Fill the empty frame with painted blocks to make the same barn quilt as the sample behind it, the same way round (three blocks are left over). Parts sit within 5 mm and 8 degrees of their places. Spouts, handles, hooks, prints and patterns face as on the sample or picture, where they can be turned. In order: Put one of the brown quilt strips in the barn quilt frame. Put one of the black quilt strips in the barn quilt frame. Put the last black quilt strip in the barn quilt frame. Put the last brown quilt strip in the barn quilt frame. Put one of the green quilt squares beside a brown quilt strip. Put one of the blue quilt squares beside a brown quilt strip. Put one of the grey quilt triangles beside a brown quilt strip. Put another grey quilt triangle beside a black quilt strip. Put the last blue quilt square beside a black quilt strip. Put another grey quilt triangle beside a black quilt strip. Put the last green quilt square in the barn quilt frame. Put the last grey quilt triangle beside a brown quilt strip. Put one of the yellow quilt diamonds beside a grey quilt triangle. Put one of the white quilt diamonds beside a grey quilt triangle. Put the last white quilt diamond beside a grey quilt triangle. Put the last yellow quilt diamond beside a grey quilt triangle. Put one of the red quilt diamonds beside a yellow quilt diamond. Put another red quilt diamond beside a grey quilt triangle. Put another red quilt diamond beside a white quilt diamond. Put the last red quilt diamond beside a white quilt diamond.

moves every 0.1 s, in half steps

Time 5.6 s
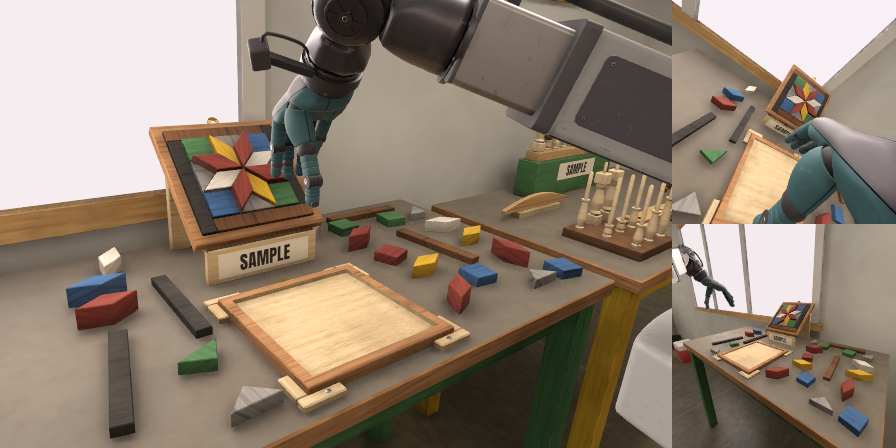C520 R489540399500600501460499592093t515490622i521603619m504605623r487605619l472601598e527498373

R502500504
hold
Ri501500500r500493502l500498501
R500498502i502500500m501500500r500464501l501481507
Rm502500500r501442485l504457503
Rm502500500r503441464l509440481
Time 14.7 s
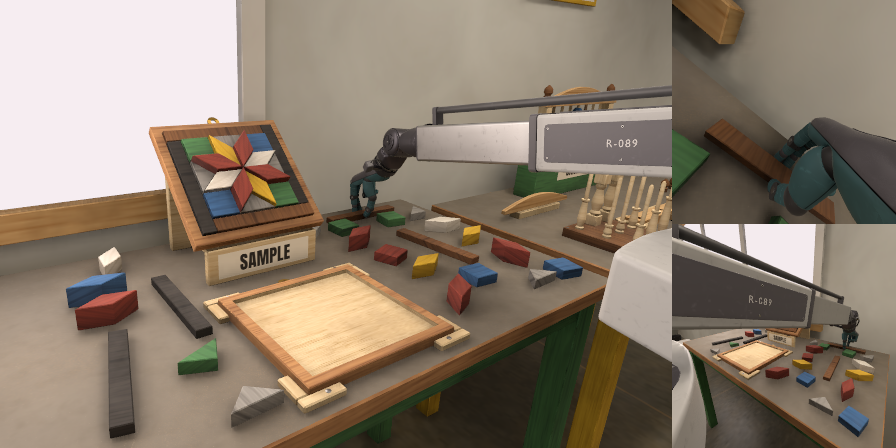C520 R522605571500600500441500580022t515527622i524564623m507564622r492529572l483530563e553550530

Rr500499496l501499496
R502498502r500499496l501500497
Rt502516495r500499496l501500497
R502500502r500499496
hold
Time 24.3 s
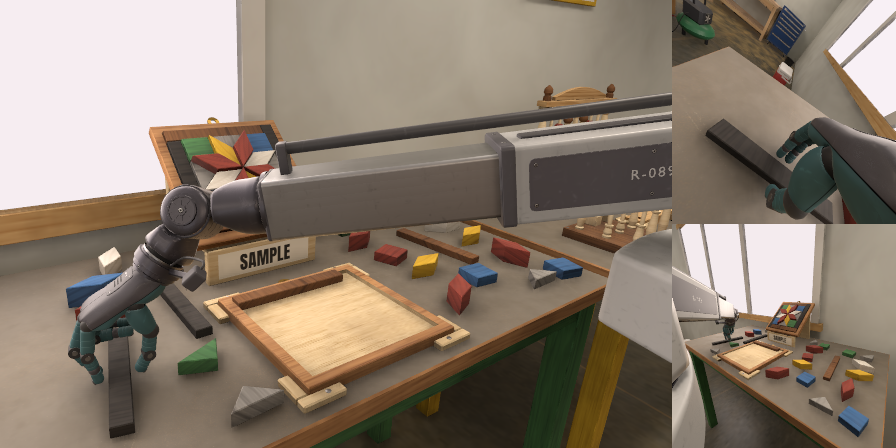C520 R432605392500600500408500461035t515522622i524570623m506572623r491531579l482532570e481550404

R500502502t500506500i500497500m500496500
Rt500507500i500497500m500496500
Rt499500500i500497500m500497500
Rt500503499i500498500r500500499
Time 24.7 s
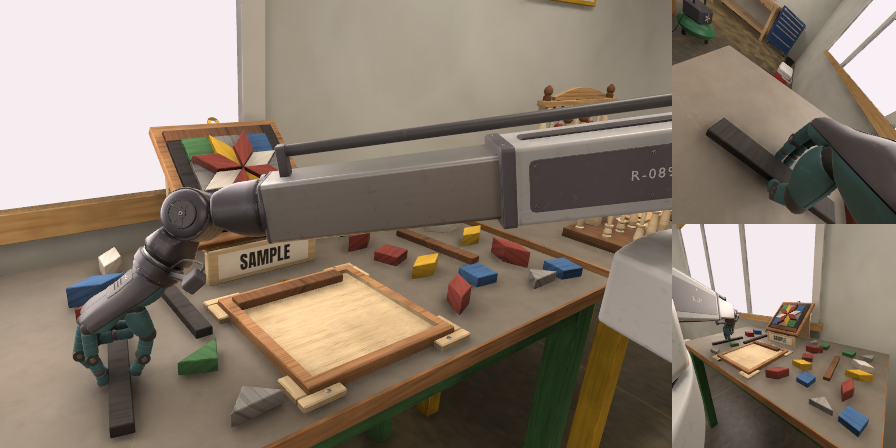C520 R432605392500600500408500461025t515527622i524566623m507567623r491531579l482532570e481550404

Rt501509497i499496499m500495498r500499496l501499497
Rt502515495i499495498m499494497l502499496
Rr500499496
Rt501515496i499492499m499492498r500499496l502499496
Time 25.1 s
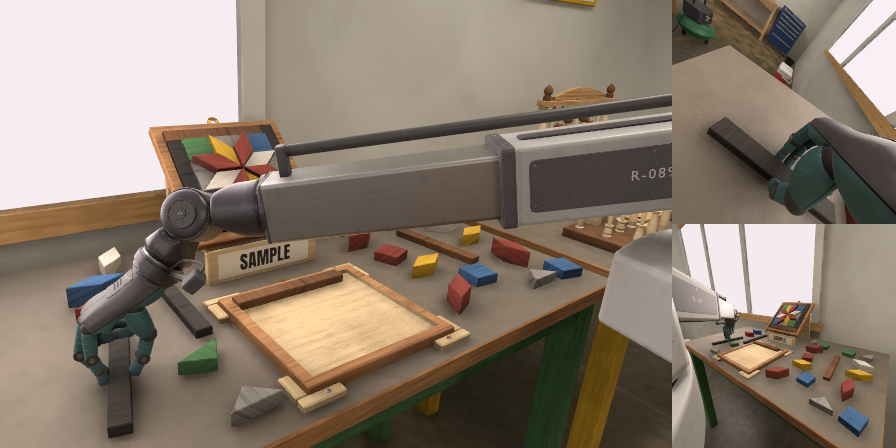C520 R432605392500600500408500461023t516528621i523566622m506565622r492530575l483531566e481550404

Rt501514496m500492498r500499496l501499496
R502494502r500499496l501499496
R504478504i499492498r500499496l501499496
R510460508500498500500r500499496
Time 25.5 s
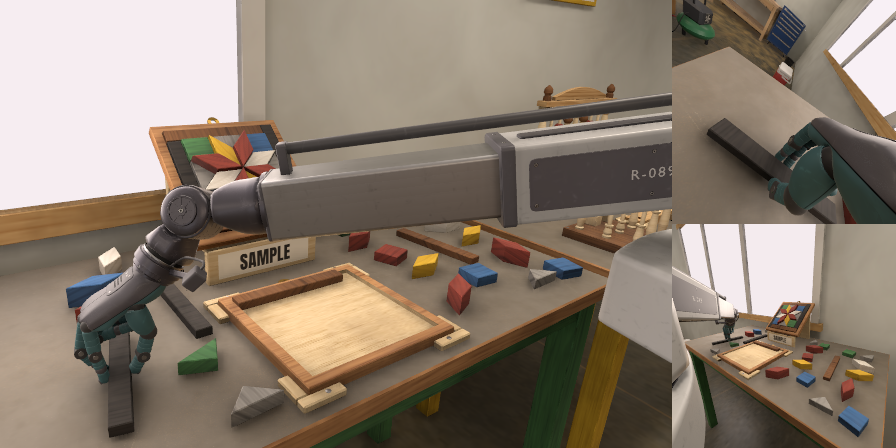C520 R432603392500600500408500461022t516528622i523565623m506565623r492529571l484530561e481548404

R531458517500496500500r500499496l500500498
R551462526500494500500r500499496
R572474535500490500500
R586484542500488500500t500514496r500500496l500501499
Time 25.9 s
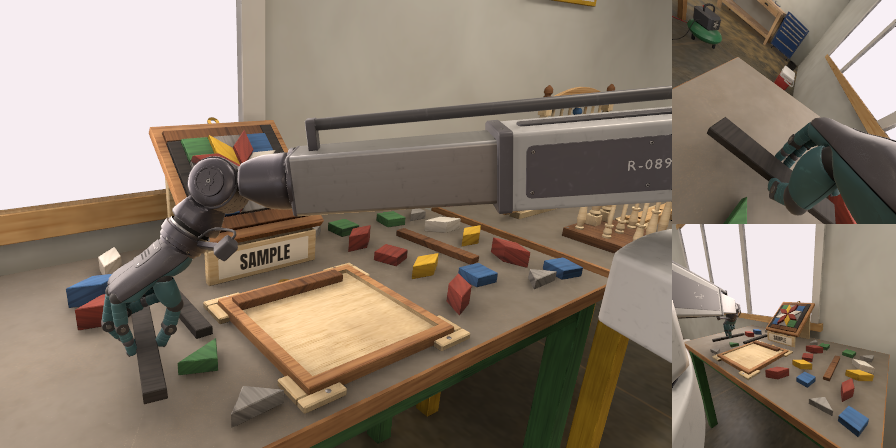C520 R442596397500600501410500457022t516528622i523565623m506565623r492528567l483530559e491542409

R592490546498488500500
R594494548498488500500
R596496548500488500500
R594498546500486500500
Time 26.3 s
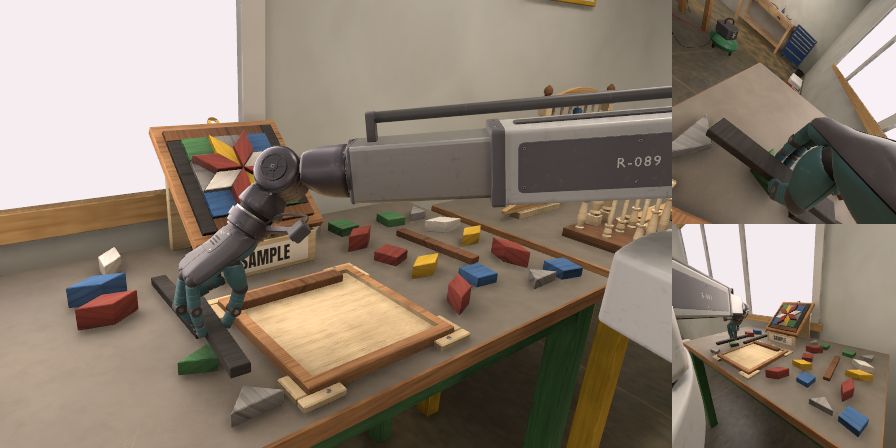C520 R463594407499600500414499449022t515528622i523565623m506565623r492528565l483531557e510540418

R590502544500486498500
R582506542500488498500
R566508533500492498500
R547508524500494498500
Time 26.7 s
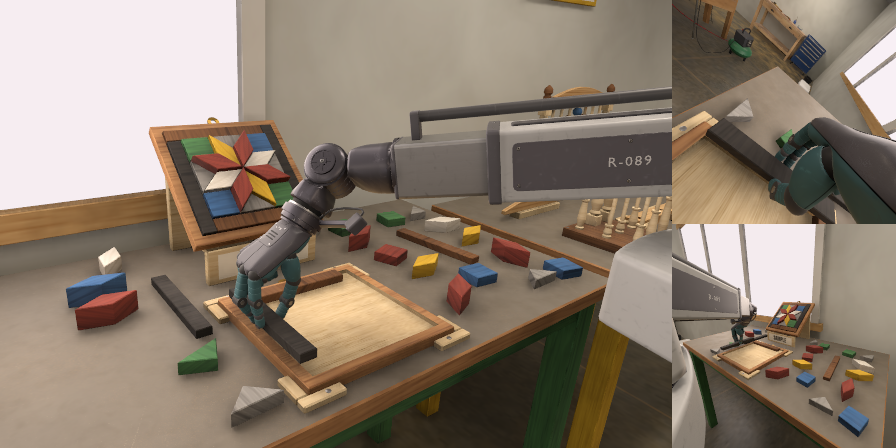C520 R480595415499600500419499442022t515528622i523565623m506565623r492528565l483531557e525541426

R525504515
R508502508
hold
hold
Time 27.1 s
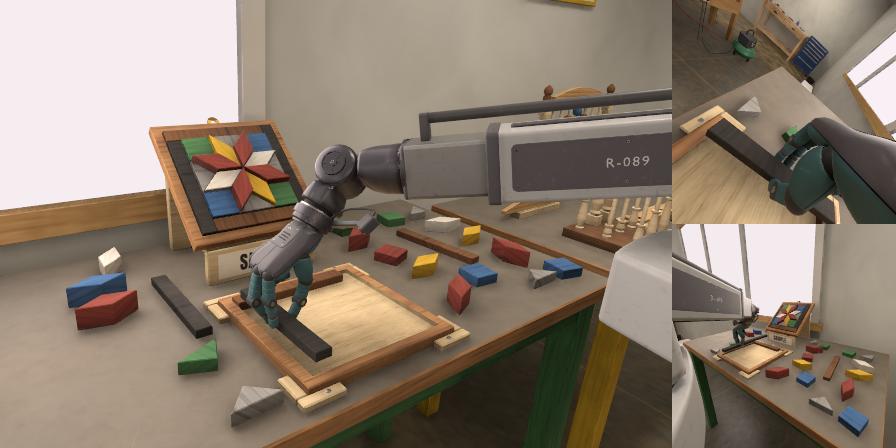C520 R483596416500600500420500440022t515528622i523565623m506565623r492528565l483531557e527541428

R500504502500502500500
R500510500
R502516500500502500500
R502520502
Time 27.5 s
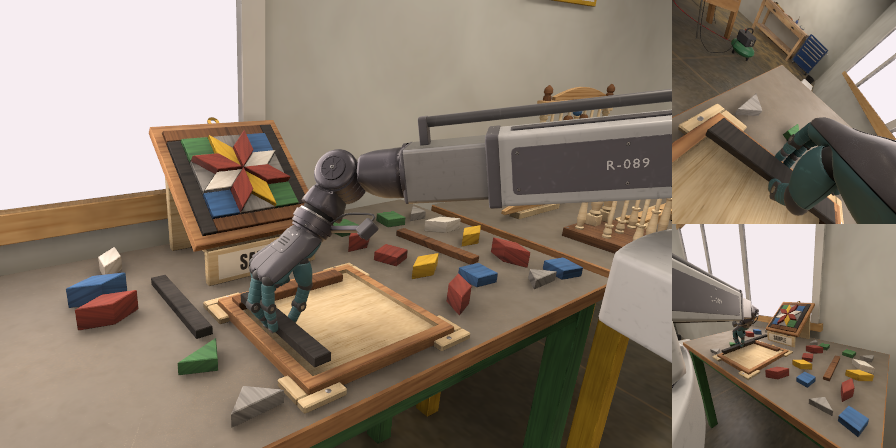C520 R483598416500600500419500441022t515528622i523565623m506565623r492528565l483531557e527543427

R500518504
R500512504
R500506502
hold
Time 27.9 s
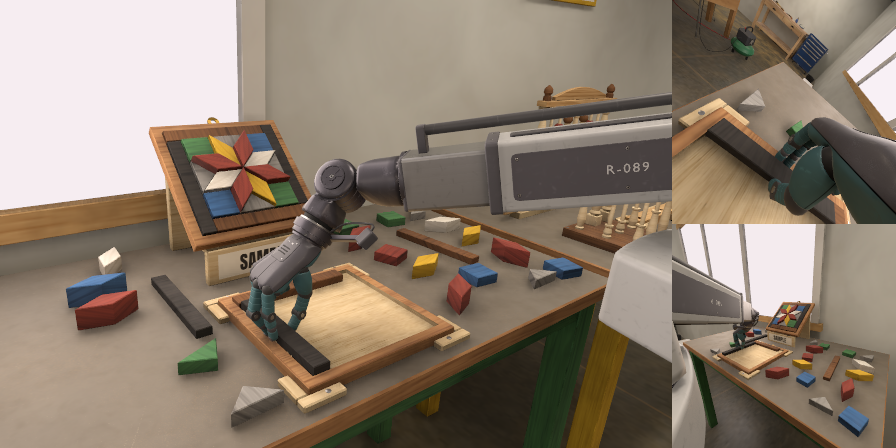C520 R483601416500600500419500441022t515528622i523565623m506565623r492528565l483531557e527546427

hold
hold
R500500502t501507498i500496499m500496498l501500500
R500502500t500499500i500499500m500499500r500500501l500501500
Ri500501500m500501500r500500501l499500500
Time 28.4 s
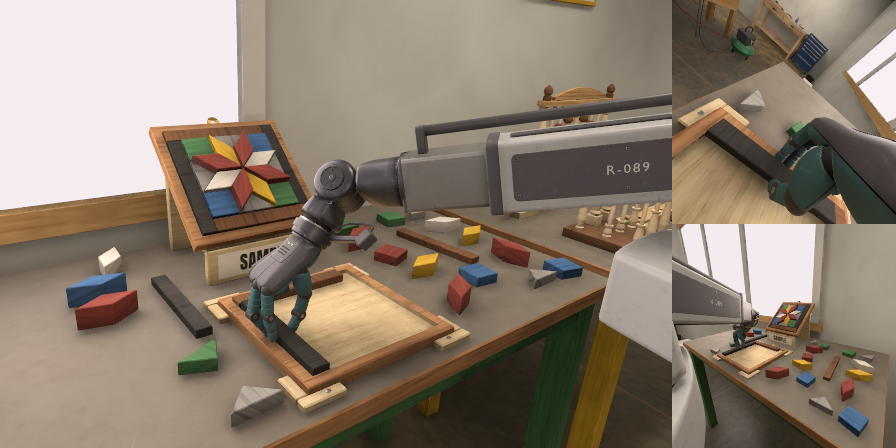C520 R483602416500600500419500442024t515526622i524565623m506565623r492528565l483531557e527546427

R500500500r500500499l500500501
Rt500501500i500502500m500503501r500500499
Rt500500499i500502500l501500500
R500498502t500496499i500505500m500508500r500500501l500500501
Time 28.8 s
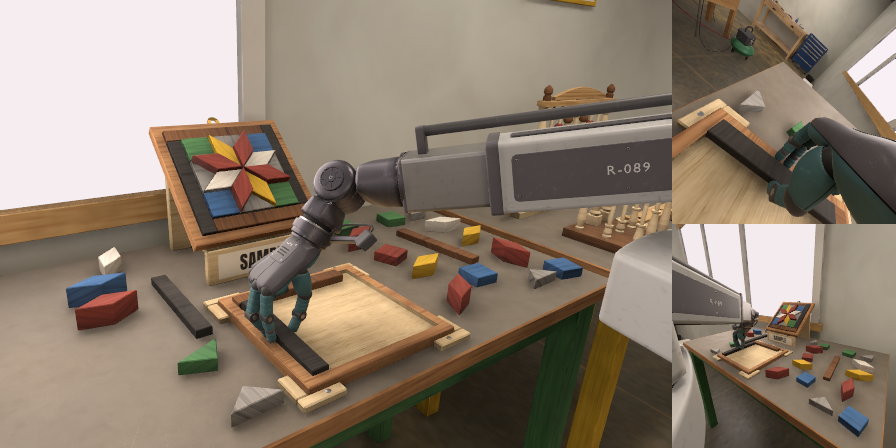C520 R483601416500600500419500442027t515525622i524567623m506565623r492528565l483531557e527546427

R498494504t500492500i500509500m500514500r499501505l500501504
R496480506t500490500i500511500m500515499r499501505l500501506
R492466508i500509500m500508500r500501504l500501509
R477468517r500501503
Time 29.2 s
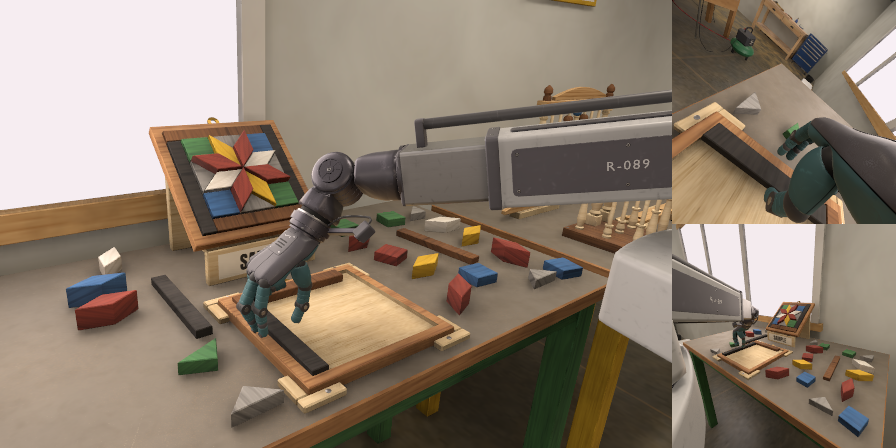C520 R482599416500600500419500441047t515516622i524577623m506580622r492529570l483531562e526542427

R457478526r500501503
R438490537r500501503
R424496545r500501503l500501502
R418498550r500501503l500501502
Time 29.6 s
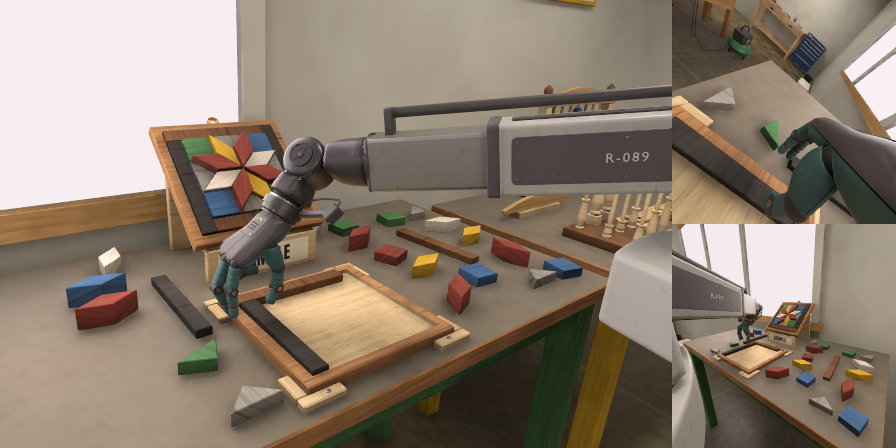C520 R469595424500600500419500441051t515514621i524580623m506581623r492530576l482532567e513540434

R418500552l500501502
R418504552l500500503
R418506550
R422512547
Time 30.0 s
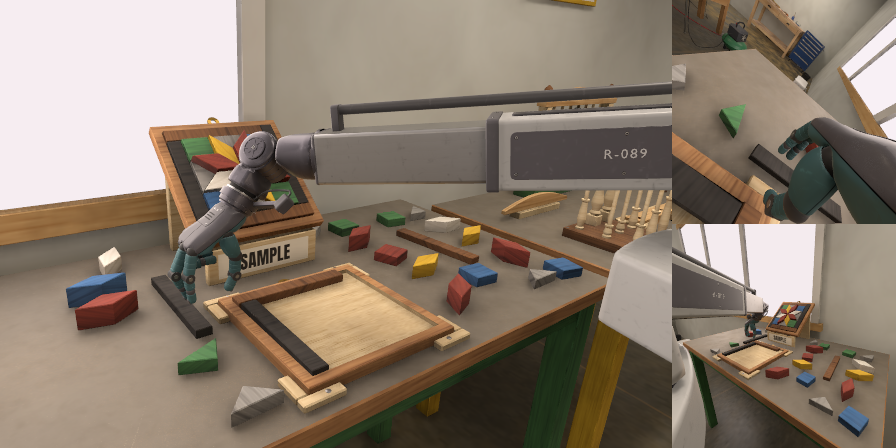C520 R450596434500600500419500441051t515514621i524580623m506581623r492531578l482532570e494542444

R432516543500498502500
R445516532
R461512524
R481506515
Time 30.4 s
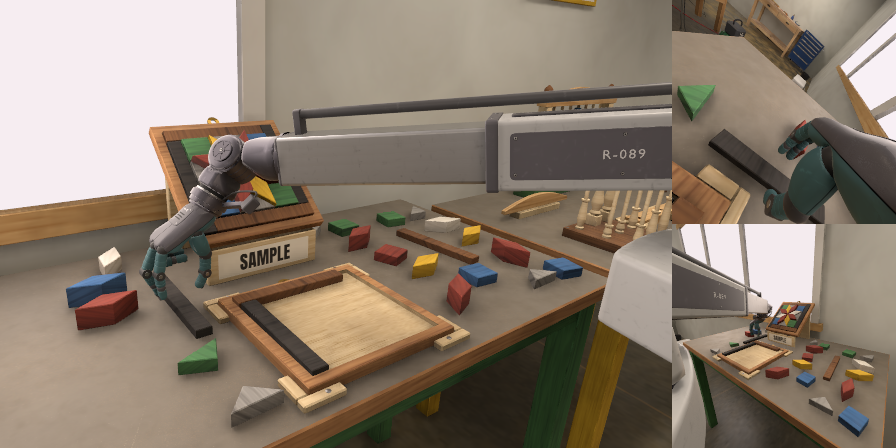C520 R438599442500600500420500441051t515514621i524580623m506581623r492531578l482532570e481545452

hold
hold
hold
hold
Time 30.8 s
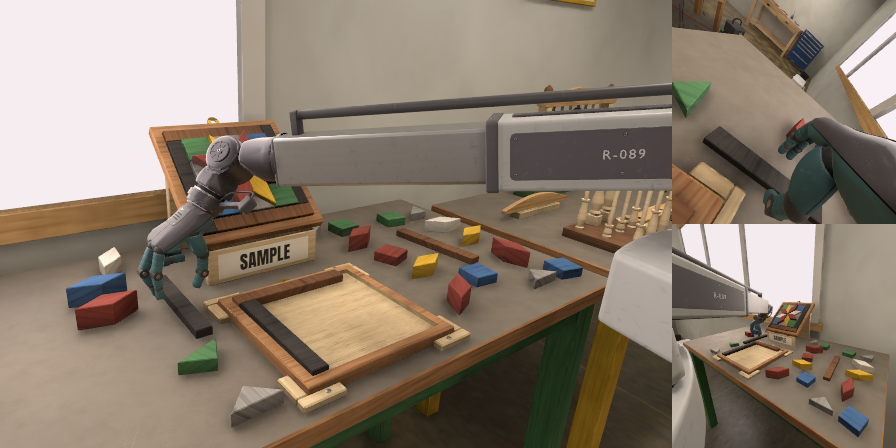C520 R437599442500600500420500441051t515514621i524580623m506581623r492531578l482532570e481545452

hold
R502514502t500501500i500496500m500497500
R502528502500500498500t500505500i500492500m500493500
R500528502t500508500i500490500m500490500
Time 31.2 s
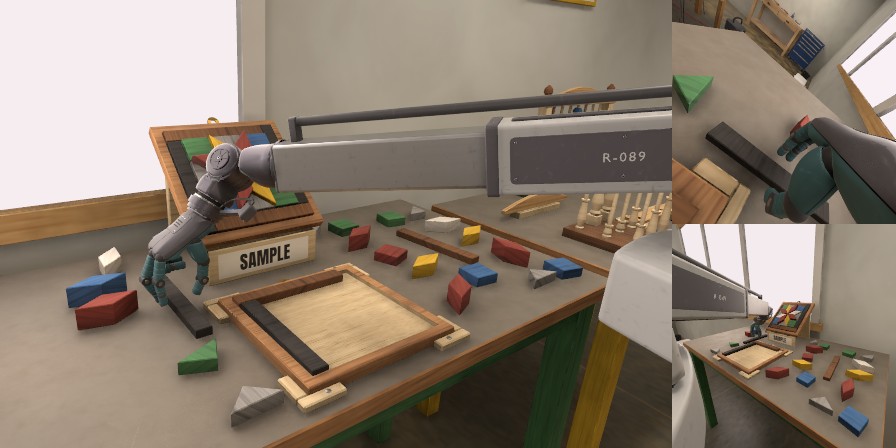C520 R437603442501600500420500441043t515517621i524574623m506576623r492531578l482532570e480548452

R500518502t500510500i500489500m500489500
R502508502i500494500m500489500
R502502502t500506500i500495500m500495500
Rt500507500i500496500m500496500
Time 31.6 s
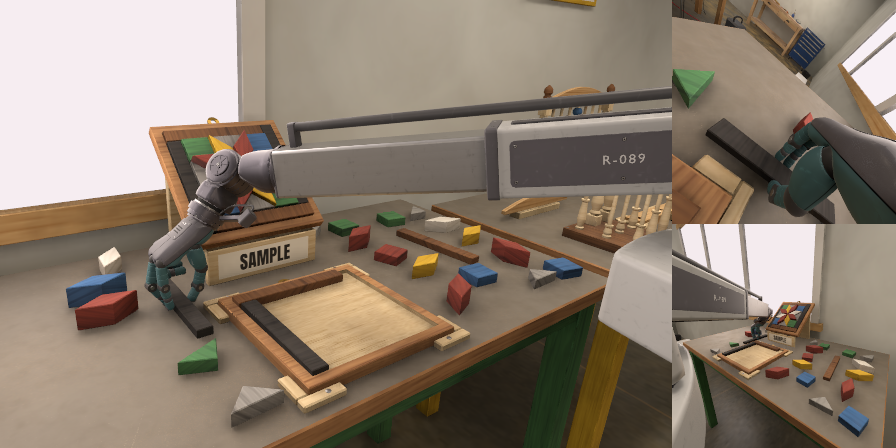C520 R437605442500600500419500441025t515525622i524566623m506566623r492531578l482532570e480550452

Rt500501500i500499500
Rt501505498i499496499m500495498r500499497l501500498
Rt501511496i499493498m500493497r500499496l501499496
R500500502t501513496r500499496l502499496
Rt501515496i499492499m499492498r500499496l502499496
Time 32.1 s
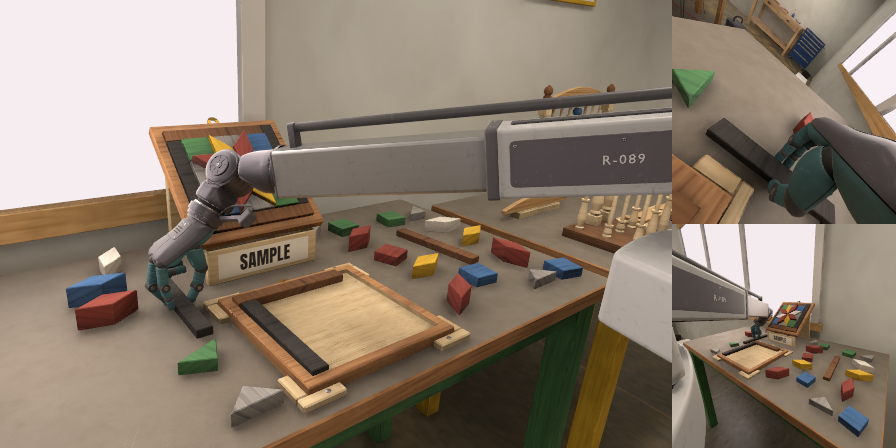C520 R437605442500600500420500441023t515526621i523564623m507564623r492530575l483531567e480550452

Rr500499496l501499496
Rr500499496l501499496
R502496500m500492497r500499496l501499496
R504480500r500499496l501500497
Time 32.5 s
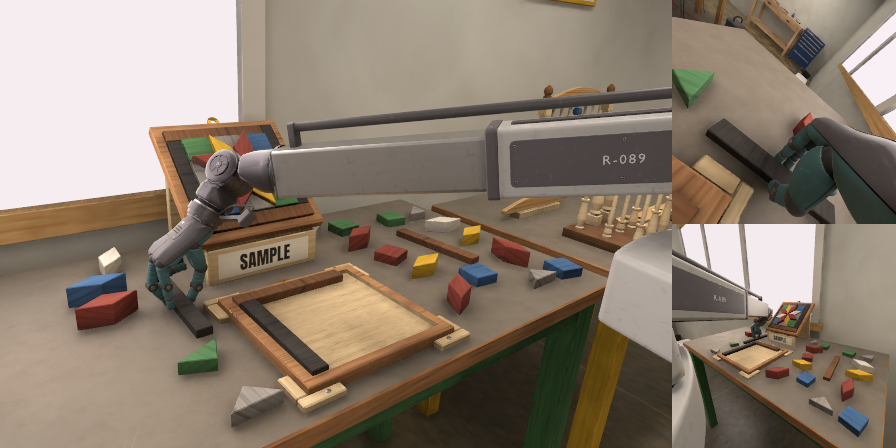C520 R437605442500600500420500441022t515526622i523563623m506563623r492529571l484530562e480550452

R510462496r500499496l500500498
R525456485r500499496l500500498
R543460474
R565472465500500500500r500500497l500501499
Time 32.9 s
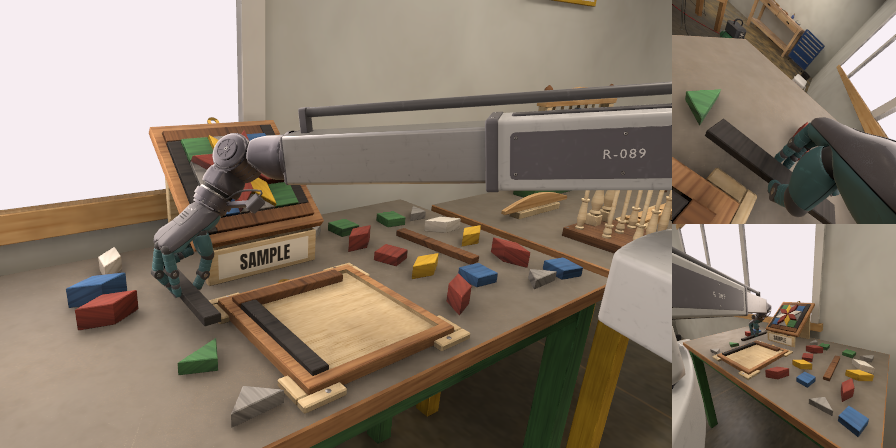C520 R442597439500600500419500441022t515526622i523563623m506563623r492528567l483530558e486543448

R580480462
R593486470
R597490480r499501497l501500499
R598496494
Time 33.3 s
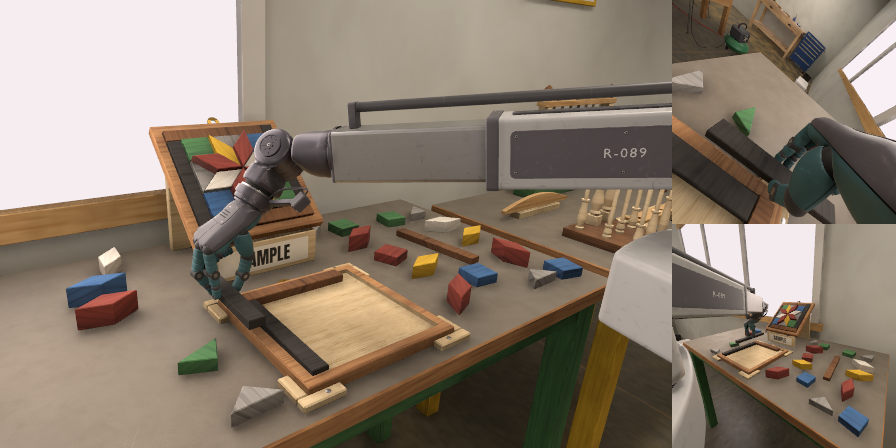C520 R462594432500600501419500441022t515526622i523563623m506563623r492528565l483531557e505540441

R599500510
R595502526500500498500
R592504538
R582506546
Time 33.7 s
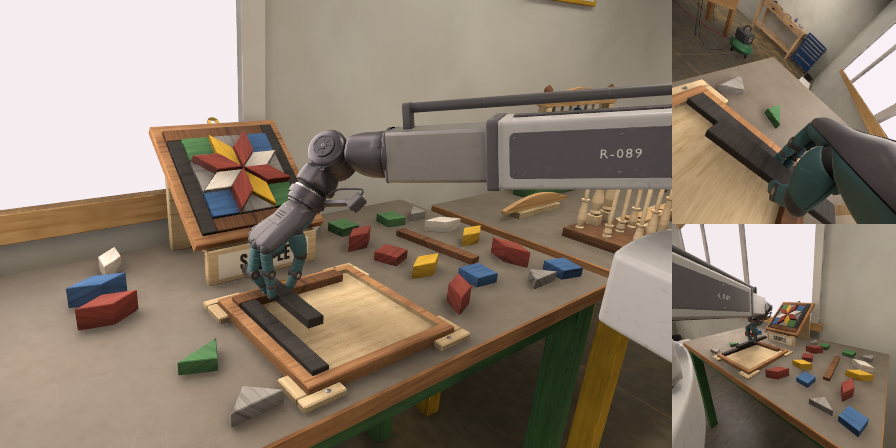C520 R483594436500600501419500441022t515526622i523563623m506563623r492529564l483531556e525540444

R568504549
R552504544
R538504534
R521502521
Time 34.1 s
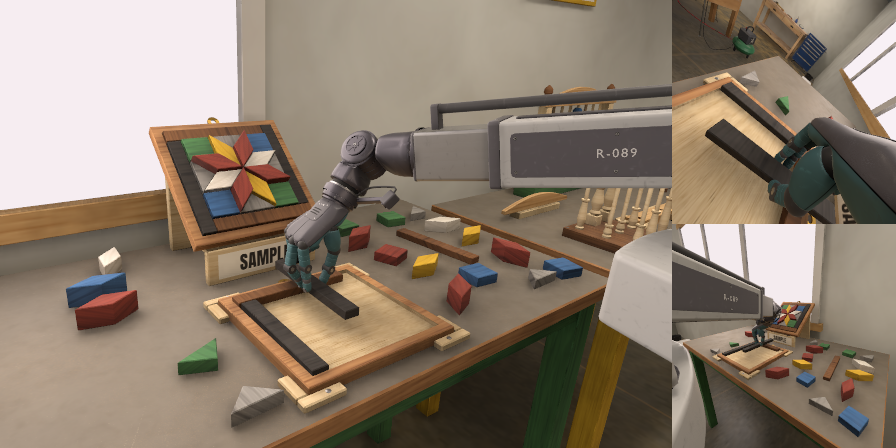C520 R495595444500600500419500441022t515526622i523563623m506563623r492529564l483531556e536540450

hold
hold
hold
B498497500
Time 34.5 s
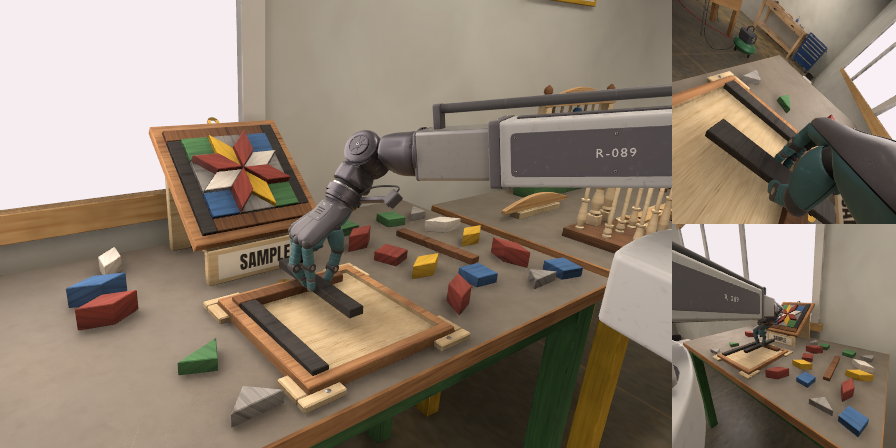C520 R496595445501600501419501441022t515526622i523563623m506563623r492529564l483531556e536540451

B493488500
B487475500
B481464500
B477458500
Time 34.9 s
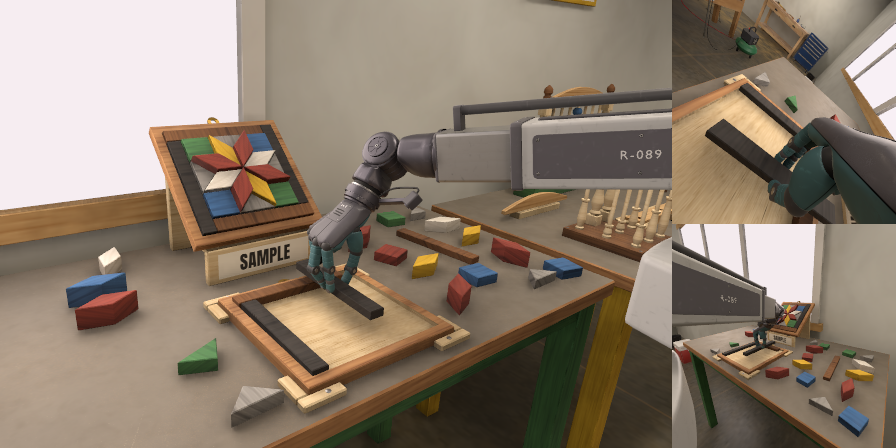C520 R506595444501600501419501441022t515526622i523563623m506563623r492529564l483531556e548540450

B476457500
B478459500
B482466500
B488477500
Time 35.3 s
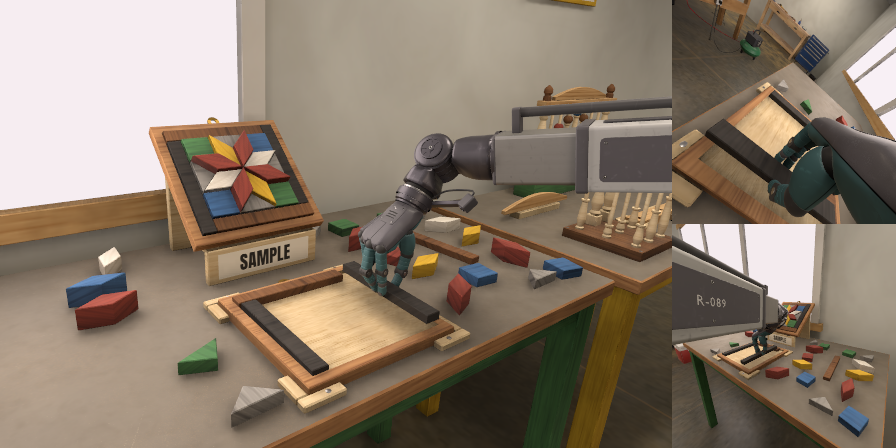C520 R527595443500600501419501441022t515526622i523563623m506563623r492529564l483531556e567540449

B494489500
hold
hold
hold
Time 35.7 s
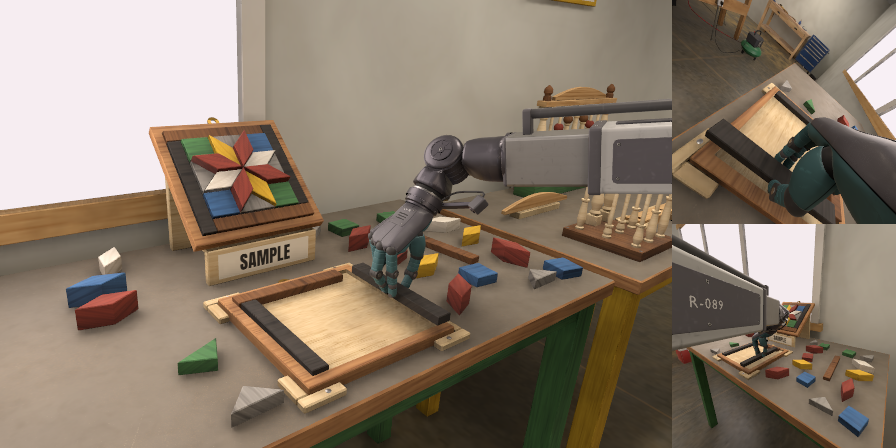C520 R529595443501600501419501441022t515526622i523563623m506563623r492529564l483531556e570540449

hold
hold
hold
hold
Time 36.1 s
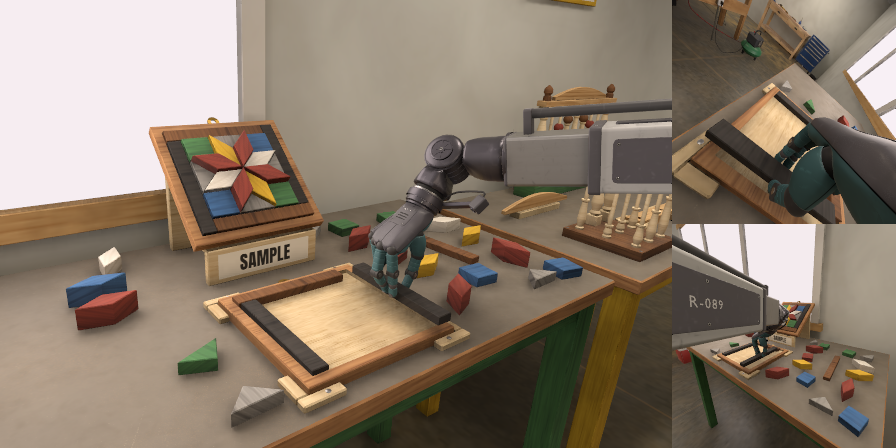C520 R529595442501600501419501441022t515526622i523563623m506563623r492529564l483531556e570540448

R493498514
R483498527i500494499l500500501
R476498537
R474500541
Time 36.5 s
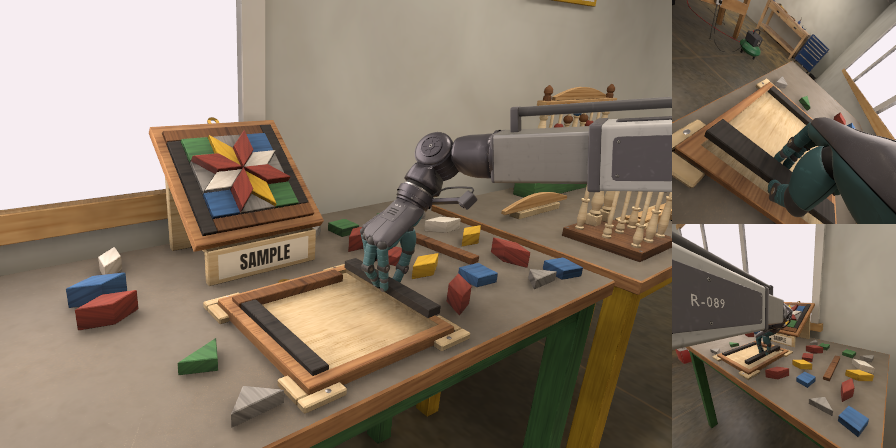C520 R525595448501600501419501441022t515526622i524563623m506563623r492529564l483530556e567540453

R478504535
R483504527
R491502516
hold
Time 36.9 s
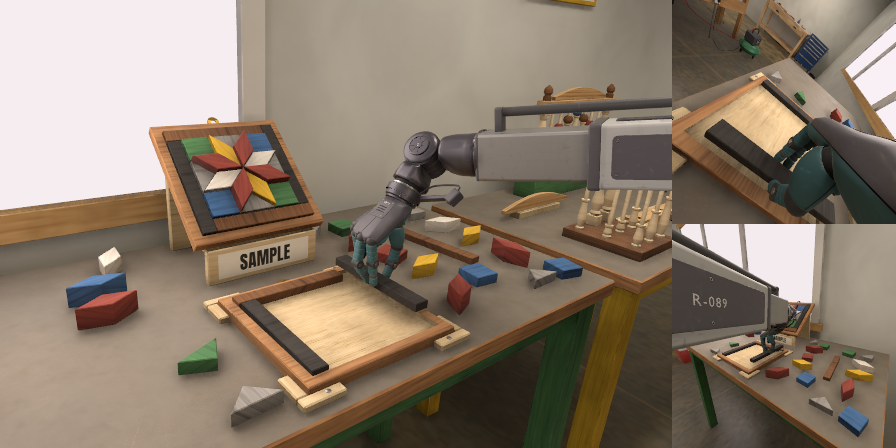C520 R522596453501600500419501441022t515526622i524563623m506563623r492529564l483530556e562541458

hold
R502500502
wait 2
R500504502500502500500
R500512502500504500500
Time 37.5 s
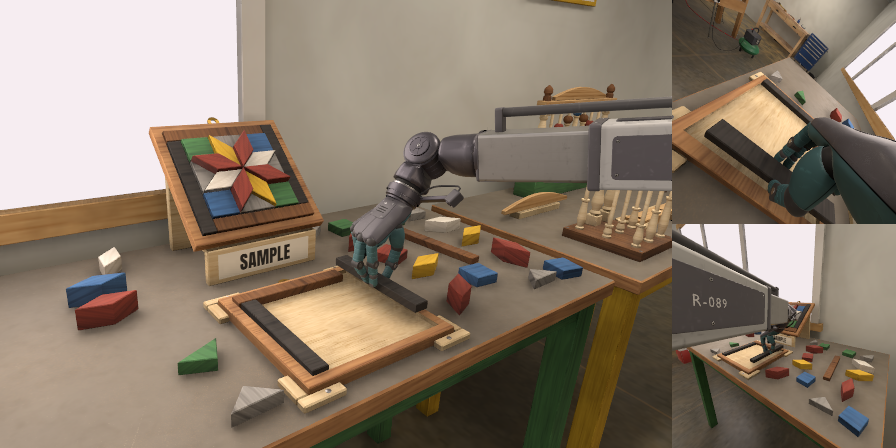C520 R522596453501600501419501441022t515526622i524563623m506563623r492529564l483530556e563542458

R500516502
R500518502
R502518502
R502514502
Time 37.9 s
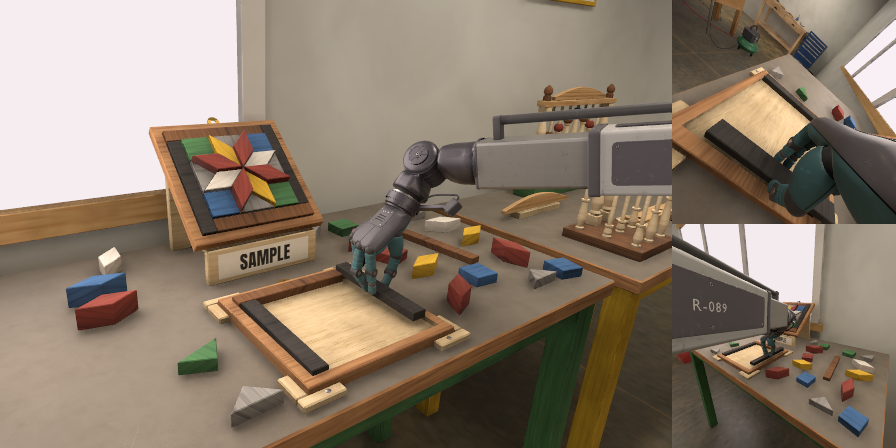C520 R522600453501600501418501442022t515526622i524563623m506563623r492529564l483530556e563545458

R502508502
hold
hold
R500498504t501507498i499497499m500496498r500500499
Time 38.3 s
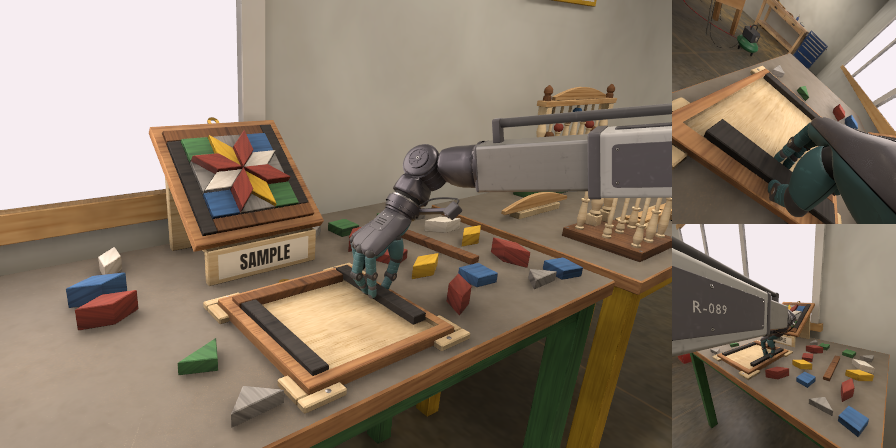C520 R522601453501600501418501442022t515526622i524563623m506563623r492529564l483530556e563546458

Rt501500500i500501500m500499500r499500500
R500498504t500499500m500501500r499500500
R502498504r500500499
R502498504t500500499i500501500m500501500r500500499
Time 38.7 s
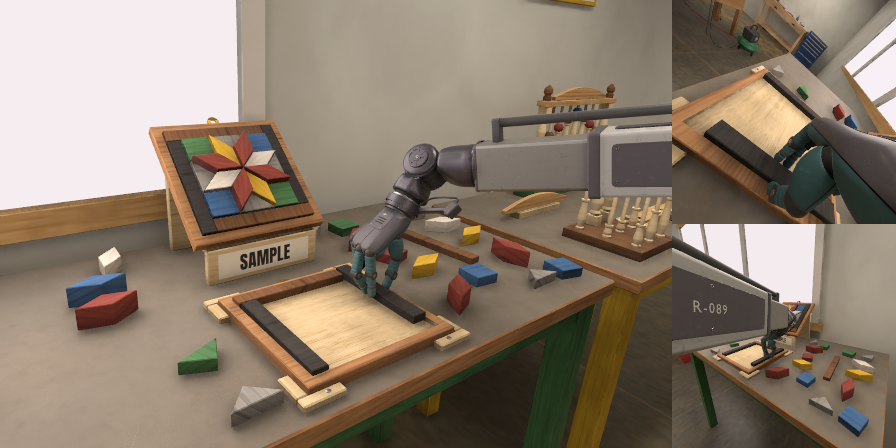C520 R522601453501600501418501442026t515524622i524564623m506565623r492529565l482531557e563546458

Rt500499500i500502500m500501500
R500498502t500496500i500506500m500505500r500500501l500500501
R500492502t500493501i500511500m500510500r500500505l500500506
R504478506t500490501i500512500m500512500r500502509l501499507
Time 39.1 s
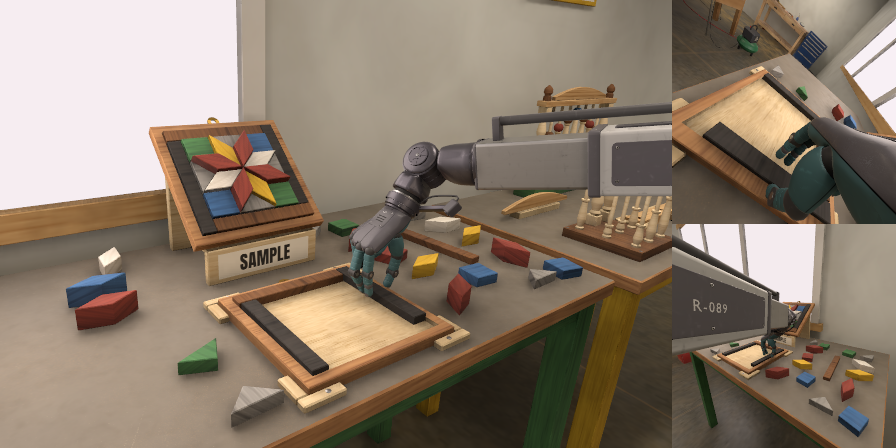C520 R522600453501600501418501442039t515519622i524573623m506572623r492529568l482530560e563545458

R509466514t500491500i500510500m500511500l500501507
R517470529500498500500t500495500r500502506l500501504
R528480549t500499500l500501503
R539488570498496500500t500502500r500501504l500502506
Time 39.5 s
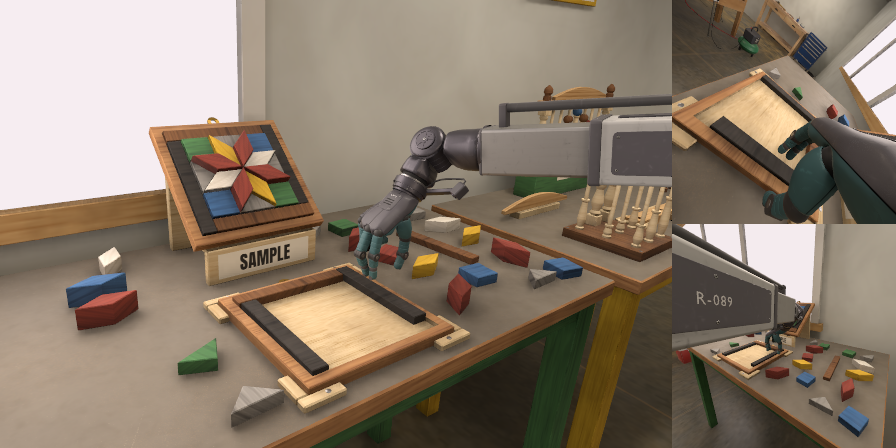C520 R527594461501600501419501441053t515513622i524580623m507581623r492531576l482531566e566540463

R548494582
R552496588500496500500
R552498590500494500500
R552500592500494500500
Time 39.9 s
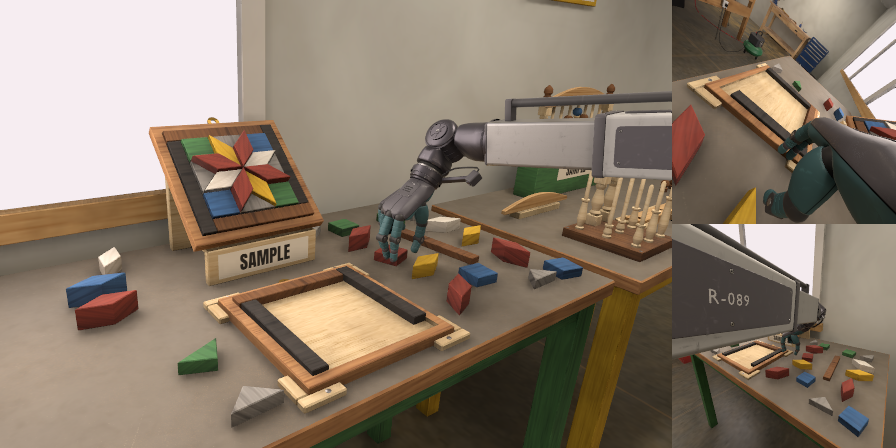C520 R538594480500600500421500438051t515515622i524580623m507581623r492532578l482533570e574540480

R552500592500496500500
R554502592502496498500
R554504592502494498500
R552510590500494500500
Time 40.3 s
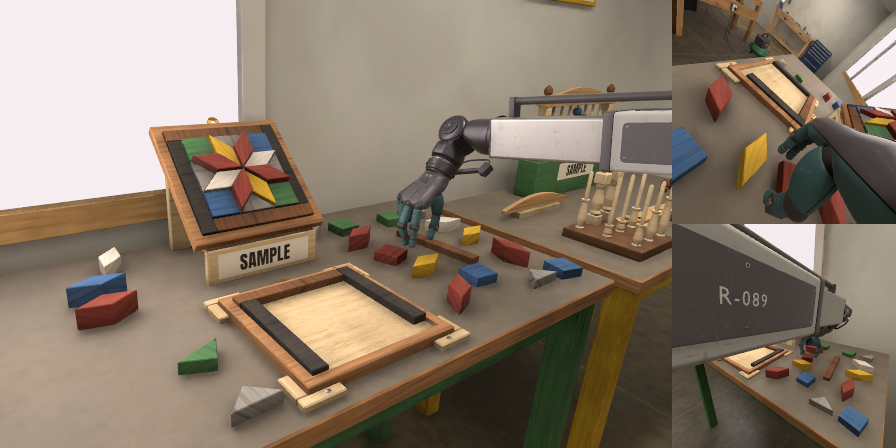C520 R550594500500600500424500435051t515515622i524580623m507581623r492532578l482533570e582540499

R552514588500496500500
R550516586500496500500
R545518578
R537518560502498498500
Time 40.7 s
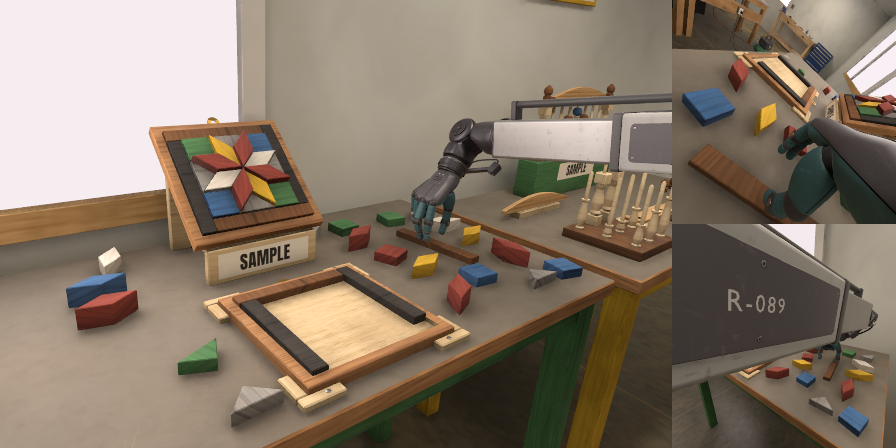C520 R560598517500600500425500433051t515515622i524580623m507581623r492532578l482533570e590544516

R526512543502498498500
R515506523
R504502508
hold
hold
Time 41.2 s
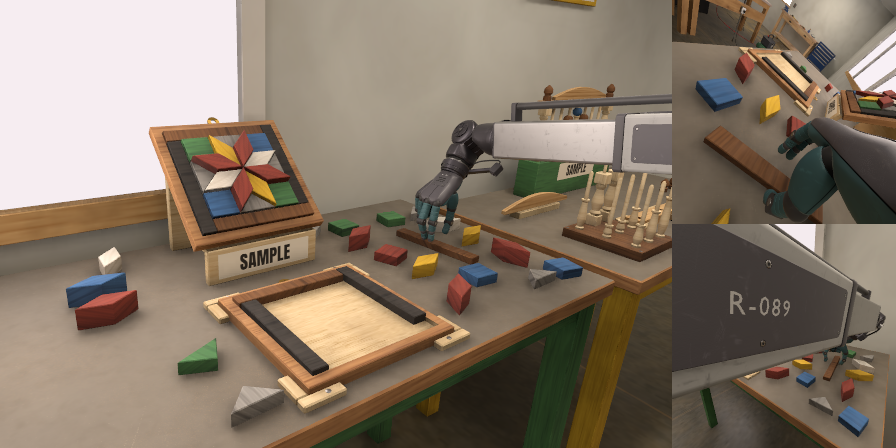C520 R562599522500600500426501433051t515515622i524580623m507581623r492532578l482533570e592545521

hold
hold
R500498500
hold
R502500500
R502500500
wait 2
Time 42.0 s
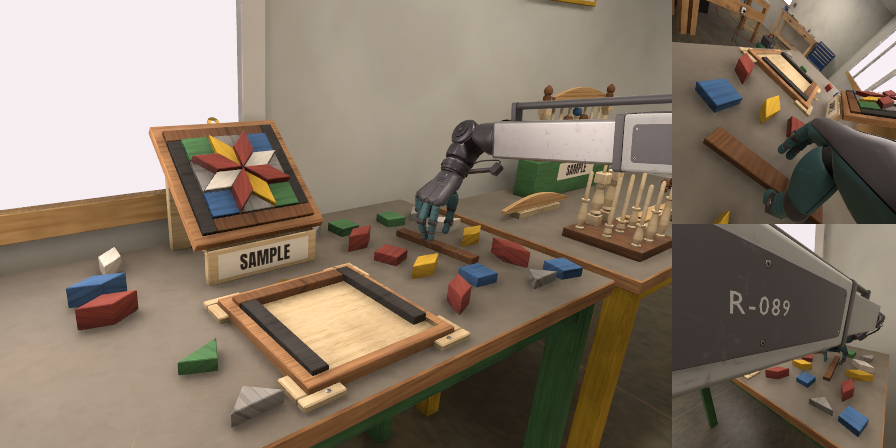C520 R562599521500600500426501433051t515515622i524580623m507581623r492532578l482533570e592545521

R500514500t500503500m500495500
R500528500t500506500i500496500m500492500
R502528502t500509500i500493500m500490500
R502520502t500509500i500492500m500489500
